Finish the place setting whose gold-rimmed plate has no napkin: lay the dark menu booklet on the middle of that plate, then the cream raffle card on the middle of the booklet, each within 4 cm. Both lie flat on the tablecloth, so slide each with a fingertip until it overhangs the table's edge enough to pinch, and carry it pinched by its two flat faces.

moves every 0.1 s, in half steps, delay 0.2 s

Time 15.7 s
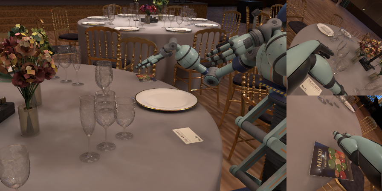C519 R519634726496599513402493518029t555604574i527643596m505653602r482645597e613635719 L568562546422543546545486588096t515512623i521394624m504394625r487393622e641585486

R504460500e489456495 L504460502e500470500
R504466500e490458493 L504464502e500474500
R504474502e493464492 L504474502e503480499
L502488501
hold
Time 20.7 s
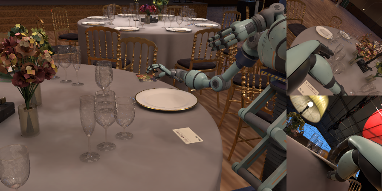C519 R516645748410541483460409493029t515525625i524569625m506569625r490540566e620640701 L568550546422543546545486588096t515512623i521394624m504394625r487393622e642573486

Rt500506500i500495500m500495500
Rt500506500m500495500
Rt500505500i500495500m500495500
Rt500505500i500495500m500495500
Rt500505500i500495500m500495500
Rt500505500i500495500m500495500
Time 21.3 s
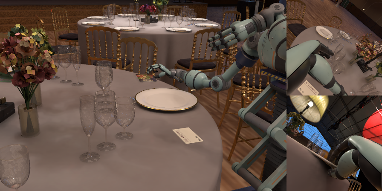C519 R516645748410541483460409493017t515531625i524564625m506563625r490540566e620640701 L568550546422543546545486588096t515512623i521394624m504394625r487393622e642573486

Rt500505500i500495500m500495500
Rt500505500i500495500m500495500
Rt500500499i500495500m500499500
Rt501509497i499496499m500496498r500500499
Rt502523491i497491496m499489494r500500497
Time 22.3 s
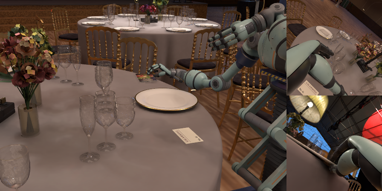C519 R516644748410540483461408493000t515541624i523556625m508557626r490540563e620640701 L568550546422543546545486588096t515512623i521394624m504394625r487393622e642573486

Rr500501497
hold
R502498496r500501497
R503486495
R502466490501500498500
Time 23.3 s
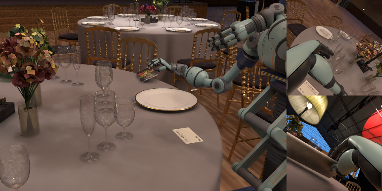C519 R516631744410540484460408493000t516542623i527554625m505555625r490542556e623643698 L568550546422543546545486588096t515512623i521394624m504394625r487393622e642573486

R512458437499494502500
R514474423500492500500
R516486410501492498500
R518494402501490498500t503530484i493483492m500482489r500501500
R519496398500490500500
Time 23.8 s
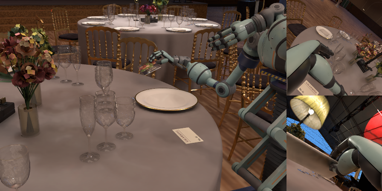C519 R518619730411540480461408491000t516542623i527554625m505555625r490542556e627647693 L568550546422543546545486588096t515512623i521394624m504394625r487393622e642573486

R519498398498490499500
R519498398499488497500
R519498398501488498500e533510487
R519498398501490498500e545506512
R519500398501490498500e542502520
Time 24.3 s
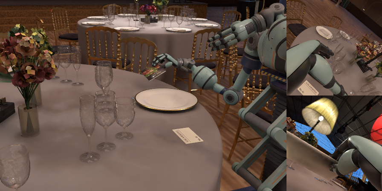C519 R523618702414543473460409487000t515542623i524555625m504555625r490543556e636653681 L568550546422543546545486588096t515512623i521394624m504394625r487393622e642573486

R520502401499490497500e528502511
R519504403500490496500e517500506
R518510405502490496500e511500501
R516514410502490496500e505498503
R515518416503490495500e500500500
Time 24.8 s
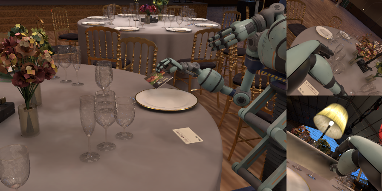C519 R527619673418546465458411482000t515542623i524555625m504555625r490543556e649654684 L568550546422543546545486588096t515512623i521394624m504394625r487393622e642573486

R516520424503492495500e496500500
R514520438503494495500e493502497
R510514456502496496500t504529485i495482491m501482489e488504488
R507506477499498497500
hold
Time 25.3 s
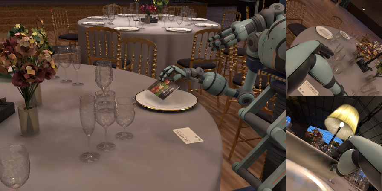C519 R531624651423550461455414477000t515542623i524555625m504555625r490543556e653654685 L568550546422543546545486588096t515512623i521394624m504394625r487393622e642573486

R503498499500498500500
R502498501
Rt505530484i491483491
R504504502t504524489i491486493m500485492
R506512505501500498500t504519492i494487494m500487493
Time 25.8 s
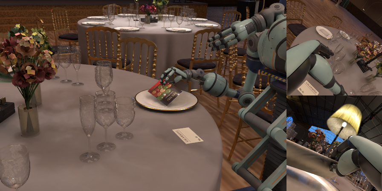C519 R531625648424551460455414476000t514541623i529552624m505556625r490543556e653655684 L568550546422543546545486588096t515512623i521394624m504394625r487393622e642573486

R512522508502500496500t504515494i499491496m501489494
R515532510503500495500t503513495i501492497m501491495
R515538510503500493500t501512496
R515536510503500493500t500511496i499493497m500494496
R514532509505500494500t500511496m500495497
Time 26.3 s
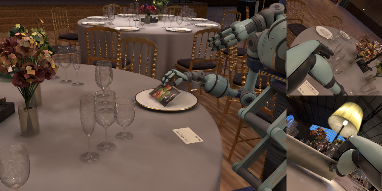C519 R533630649426554460452416475000t515541624i523554625m506554625r490543556e656654686 L568550546422543546545486588096t515512623i521394624m504394625r487393622e642573486

R508522506505500494500t501511496i499495498m500496498
R507512503503500493500
R504506502i499496498
Rt500511496
Rm499495498
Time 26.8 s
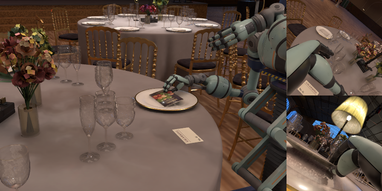C519 R536637650429559462448420472001t515538624i523554624m507555624r490543556e660653688 L568550546422543546545486588096t515512623i521394624m504394625r487393622e642573486

Rt500511497
Rt500506498i500498499m500498499
Rt501500500i500500501m501500500
R500500500i500501500m500501500
Rt500499500m500501500
R502496501i500501499m500501500
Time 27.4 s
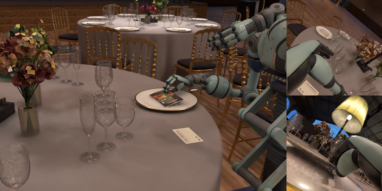C519 R536638650429560463447420472004t515536625i523555625m507556624r490543556e660653688 L568550546422543546545486588096t515512623i521394624m504394625r487393622e642573486

R505496504t500499500i500501500m500502500
R512494508t500495499i500505500m500505500
R521494512t500493500i500508501m500507501r500498504
R528492515501500498500r500497506e507500494
R530488516m499503501r500497507
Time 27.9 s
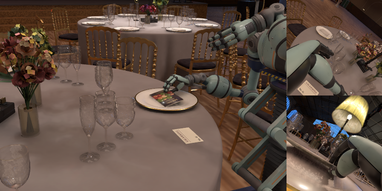C519 R537637651430560463447420472009t515534625i523557624m507559624r490543556e660653688 L568550546422543546545486588096t515512623i521394624m504394625r487393622e642573486

R525476523501504498500r500499506e503498504
R518454533503510495500e486500507
R509440546504516491500m500501500e465506495
R500434562505520489500r500500501e446510488
R493442576504522486500e435504498
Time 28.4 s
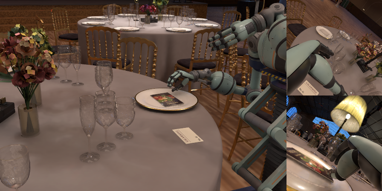C519 R543632657430563466444422473020t515528625i523564625m506564626r490540565e665652690 L568550546422543546545486588096t515512623i521394624m504394625r487393622e642573486

R486456591504522486500e435496516
R482466600503522488500e439490526
R481472602502524487500e439488531
R481472602502524487500e439484535
R481472602503522488500e440478538
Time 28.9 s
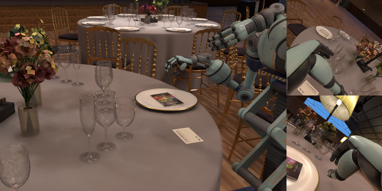C519 R540618679433572482430430482021t515528625i523564625m506565626r490540566e654651694 L568550546422543546545486588096t515512623i521394624m504394625r487393622e642573486

R481472602503522488500
R482474600503524488500
R484476590502522490500
R487480569502516492500
R493486543503510495500
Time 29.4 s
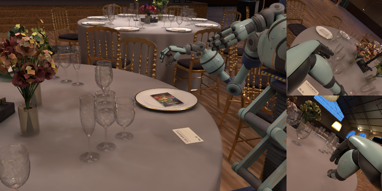C519 R535612707440580497420440497021t515528625i523564625m506565626r490540566e642645705 L568550546422543546545486588096t515512623i521394624m504394625r487393622e642573486

hold
R503498504
hold
hold
hold
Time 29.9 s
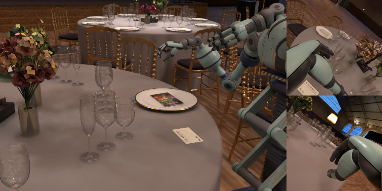C519 R533609717443582503418443503021t515528625i523564625m506565626r490540566e638641710 L568550546422543546545486588096t515512623i521394624m504394625r487393622e642573486

hold
R502500501
hold
R502500501
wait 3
Lt517491502i501493497m500497500
Lt548461497i502480490m500484497r499493498
Lt559431479i504471482m500471491r498479491
Lt537412459i505469476m500463482r497474486
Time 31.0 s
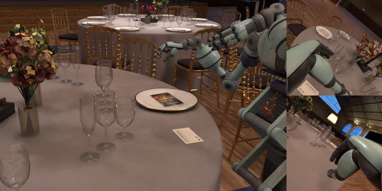C519 R533609717443582503418443503021t515528625i523564625m506565626r490540566e638641710 L568550546422543546545486588096t525507625i522391623m504392625r487393621e642573486

Lt498422456i504481482m500471481r496473481
Lt480451471m501485488
Lm501493493r498491491
Lt490493497i500497496r499496495
Lt494497500m500498498
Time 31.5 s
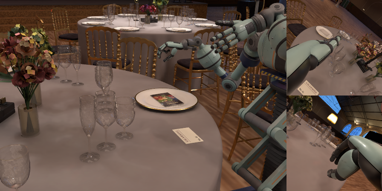C519 R533609717443582503418443503021t515528625i523564625m506565626r490540566e638641710 L568550546422543546545486588030t562400576i527360601m505349604r483358600e642573486

L501500503t496498500
L498506504496502498500
L494516504492506498500t499499498e499528502
L490526506488510497500t502500499e495542506
L488536507484512497500t500500499e497548507
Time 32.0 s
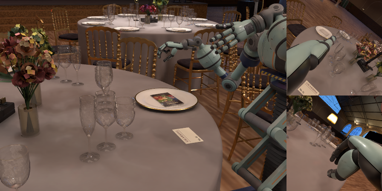C519 R533609717443582503418443503021t515528625i523564625m506565626r490540566e638641710 L568551546423544546546488588029t556397576i526360601m505346602r482355597e642573486

L483546508482514496500e498556508
R502498501 L481554507478516496500e498566513
L481564507474518494500e498576519
L481570508472520493500e505578518
L483580508469520494500e509580522
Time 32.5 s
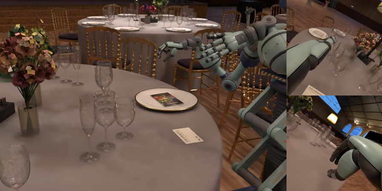C519 R533609717443582503418443503021t515528625i523564625m506565626r490540566e638641710 L563564547431555547557501582028t555396574i526359601m505346602r482355597e641585488

L486586507467520495500e515586525
L488590506465522495500e519590529
L492592503465522495500e525588532
L496598503463520494500e531586532
L502598501462518495500e536582537
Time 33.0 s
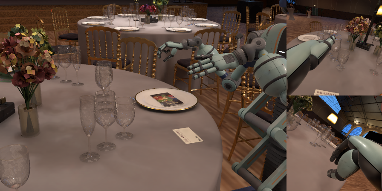C519 R533609717443582503418443503021t515528625i523564625m506565626r490540566e638641710 L559591549445574539575522563028t555396574i526359601m505347602r482355597e646611495

L507596499462518495500e540576537
L512594499463518494500e542570538
L514592498464518492500e544564538
L517586497466516493500e542556538
L519578498468514494500e541548535
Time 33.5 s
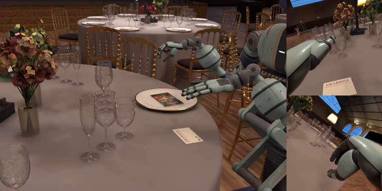C519 R533609717443582503418443503021t515528625i523564625m506565626r490540566e638641710 L561616548454586521584535540028t555396574i526359601m505347602r482355597e655628503

L521568499469512494500e536540532
L521560499474512494500e532532531
L519550498478510494500e526526525
L517538497483508494500e517518519
L512526499488504497500e511512514
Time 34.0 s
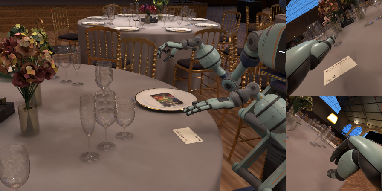C519 R533609717443582503418443503021t515528625i523564625m506565626r490540566e638641710 L566636546461592501591538518028t555396574i526359601m505347602r482355597e667641512

L507514499492502498500e503506508
L506506501
L504500502
hold
hold
